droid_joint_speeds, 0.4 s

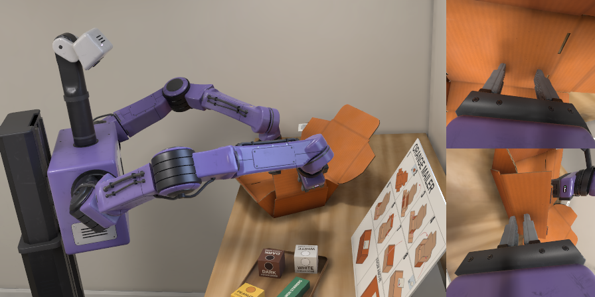R joints 130 41 41 76 10 -73 21, 604 -188 104, 11 71 -69, -10 70 71, 16. L joints 113 10 66 71 -45 -89 85, 593 18 17, 18 1 -98, -6 100 0, 61. Torso joints 568. Base. Camera 204 -1480 742, 14 92 -36, 98 -18 -10

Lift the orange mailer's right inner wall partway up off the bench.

[0.37, -0.50, -0.18, -0.29, -0.17, -0.68, 0.41, 0.86, 0.03, 0.00, 0.01, 0.00, 0.03, -0.03, 0.00, 0.35, -0.001, 0.000, 0.000, 0.000]
